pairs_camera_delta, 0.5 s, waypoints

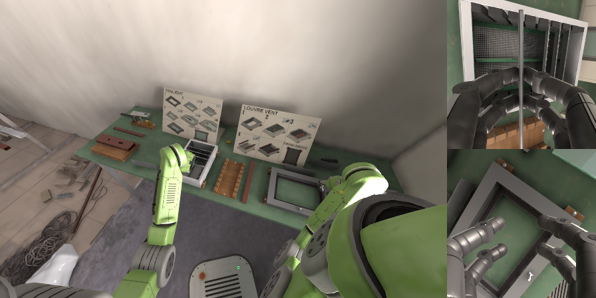R 454 190 635, 25 42 87, 31 82 -48, 36, tips 18 -26 147, 18 26 147, -18 26 147, -18 -26 147. L -175 71 752, -2 17 98, 25 -95 17, 0, tips 18 6 146, 18 -9 145, -18 -8 146, -18 7 146. Base. Camera 744, 0 -65 -76

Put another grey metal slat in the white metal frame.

R: position x=+0 y=+0 z=+0 rotation rx=+0.3 ry=+0.1 rz=-0.3 grip=-1 thumb thumb_x=+0 thumb_y=+0 thumb_z=+1 index index_x=+0 index_y=+0 index_z=+0 middle middle_x=+0 middle_y=+0 middle_z=+0 ring ring_x=+0 ring_y=+0 ring_z=+0 | L: position x=-2 y=-13 z=+40 rotation rx=+8.7 ry=-2.2 rz=+0.6 thumb thumb_x=+0 thumb_y=-12 thumb_z=-6 index index_x=+0 index_y=+18 index_z=-9 middle middle_x=+0 middle_y=+19 middle_z=-10 ring ring_x=+0 ring_y=-18 ring_z=-9 | base forward=+0 left=+0 turn_left=+0.0
